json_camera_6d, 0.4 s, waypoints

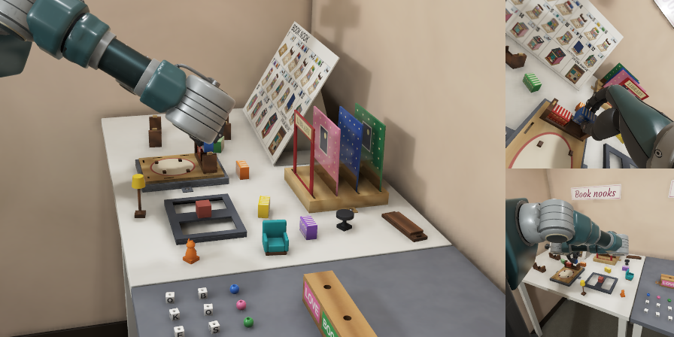R -108 -69 1577, 23 87 44, 94 -32 13, 18, tips 15 31 124, 24 64 125, 7 64 125, -10 42 56, -22 42 51. Base. Camera 1462, 1 -92 -40
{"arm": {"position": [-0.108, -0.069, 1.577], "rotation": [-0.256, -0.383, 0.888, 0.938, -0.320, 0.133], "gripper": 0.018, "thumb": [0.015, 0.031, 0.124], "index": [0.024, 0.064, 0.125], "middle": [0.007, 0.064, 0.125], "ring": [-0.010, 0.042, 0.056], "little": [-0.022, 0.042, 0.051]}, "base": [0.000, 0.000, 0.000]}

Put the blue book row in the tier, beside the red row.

{"arm": {"position": [-0.107, -0.055, 1.581], "rotation": [-0.257, -0.383, 0.887, 0.938, -0.321, 0.133], "gripper": 0.003, "thumb": [0.017, 0.049, 0.118], "index": [0.023, 0.056, 0.123], "middle": [0.006, 0.056, 0.122], "ring": [-0.011, 0.041, 0.057], "little": [-0.021, 0.041, 0.051]}, "base": [0.000, 0.000, 0.000]}
